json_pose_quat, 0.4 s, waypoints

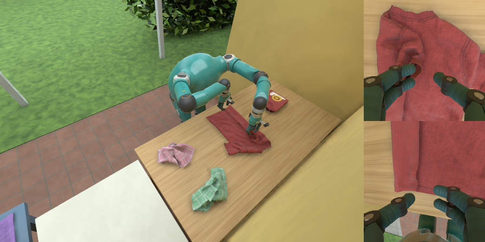R 345 -20 902, 1 31 -95, -1 -95 -31, 27, tips 0 -23 145, 12 21 147, -12 21 147. L 606 -47 901, 13 6 -99, -1 -100 -6, 26, tips 0 22 146, 12 -21 147, -12 -21 147. Base. Camera 853 -808 1763, -51 40 -76, 60 80 2
{"right": {"position": [0.345, -0.020, 0.902], "rotation": [0.159, -0.987, 0.005, -0.003], "gripper": 0.027, "thumb": [0.000, -0.023, 0.145], "index": [0.012, 0.021, 0.147], "middle": [-0.012, 0.021, 0.147]}, "left": {"position": [0.606, -0.047, 0.901], "rotation": [0.030, -0.998, 0.009, -0.063], "gripper": 0.026, "thumb": [0.000, 0.022, 0.146], "index": [0.012, -0.021, 0.147], "middle": [-0.012, -0.021, 0.147]}, "base": [0.000, 0.000, 0.000]}

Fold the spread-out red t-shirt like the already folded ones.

{"right": {"position": [0.385, -0.157, 0.921], "rotation": [0.082, -0.995, 0.050, -0.040], "gripper": 0.032, "thumb": [0.000, -0.026, 0.145], "index": [0.012, 0.024, 0.147], "middle": [-0.012, 0.024, 0.147]}, "left": {"position": [0.541, 0.014, 0.921], "rotation": [-0.032, -0.998, 0.005, -0.057], "gripper": 0.029, "thumb": [0.000, 0.024, 0.146], "index": [0.012, -0.022, 0.147], "middle": [-0.012, -0.022, 0.147]}}
